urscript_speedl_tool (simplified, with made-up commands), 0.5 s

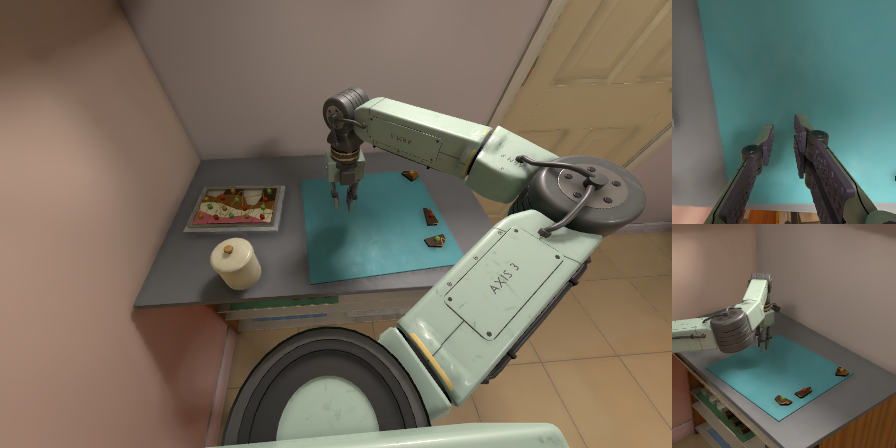R 19 462 457, 0 100 1, 99 0 13, 23. Base. Camera 542, 0 77 64, 100 0 0

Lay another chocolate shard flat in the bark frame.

speedl(in_tool([-0.031, 0.277, 0.001, 0.00, 0.01, -0.03]), a=5)
rq_move(206)
set_base([0.000, 0.000, 0.000])
